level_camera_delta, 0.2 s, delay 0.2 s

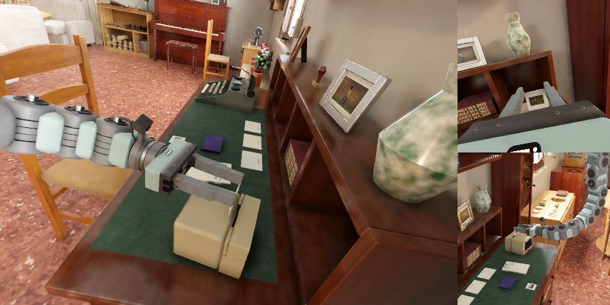R 49 269 295, 96 7 -28, -28 0 -96, 49. Camera 435, 9 55 83, 99 -15 0

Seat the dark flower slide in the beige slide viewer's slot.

R508506496498500492497
